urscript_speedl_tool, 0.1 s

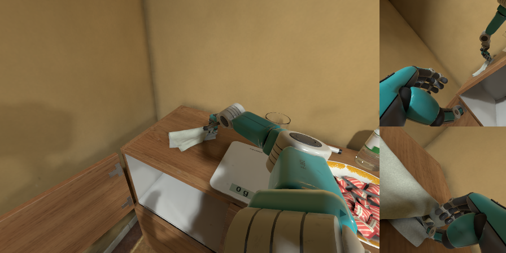R 87 348 516, -5 97 25, -23 -26 94, 16, tips 10 18 82, 14 43 83, 2 43 82, -8 44 80, -18 46 72. L -201 318 36, 34 56 76, -3 81 -59, 34, tips 10 -9 82, 14 -53 83, 2 -53 83, -8 -54 80, -18 -55 72. Head -60 33. Camera 1178, 0 55 84, 100 0 0

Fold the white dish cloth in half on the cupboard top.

speedl(in_tool([0.000, 0.003, 0.012, 0.38, 0.11, -0.27]), a=5) # right
rq_move(191) # right
set_thumb([0.000, 0.000, 0.000]) # right
set_index([0.000, 0.000, 0.000]) # right
set_middle([0.000, 0.000, 0.000]) # right
set_ring([0.000, 0.000, 0.000]) # right
set_little([0.000, 0.000, 0.000]) # right
speedl(in_tool([0.000, 0.000, 0.000, 0.00, 0.00, 0.00]), a=5) # left
rq_move(116) # left
set_thumb([0.000, 0.000, 0.000]) # left
set_index([0.000, 0.000, 0.000]) # left
set_middle([0.000, 0.000, 0.000]) # left
set_ring([0.000, 0.000, 0.000]) # left
set_little([0.000, 0.000, 0.000]) # left
set_head([0.00, 0.00])
